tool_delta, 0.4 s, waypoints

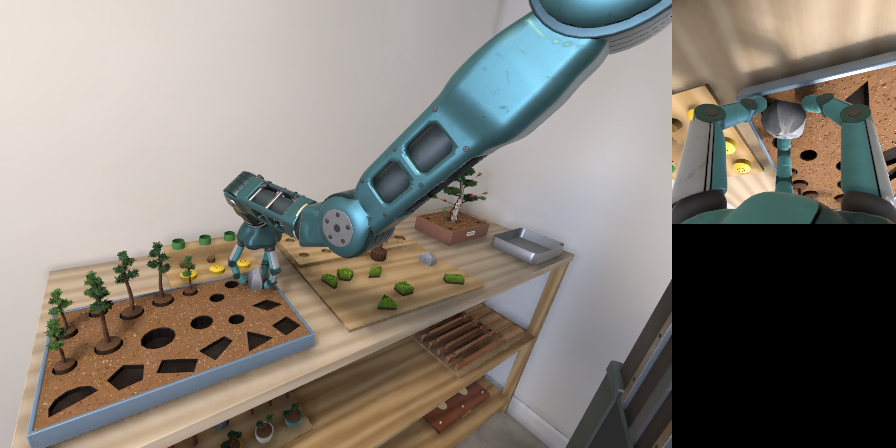R -142 426 672, 0 100 1, -19 1 -98, 50, tips 0 -32 152, 29 17 152, -31 18 152. Base. Camera 477, 4 37 93, 99 -10 0

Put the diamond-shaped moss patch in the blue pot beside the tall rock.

R500500464500500500503t500497501i501501500m501500500 B500500500
